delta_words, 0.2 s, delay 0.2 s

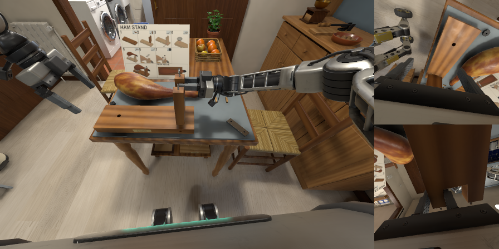R -25 299 425, -100 -2 2, -2 -1 -100, 32. L -331 271 317, 34 94 3, -9 0 100, 110. Base. Head -5 53. Camera 1268, 0 80 60, 100 0 0

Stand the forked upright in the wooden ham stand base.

R down 8 tipaway 0 close 32 L right 0 B500500500
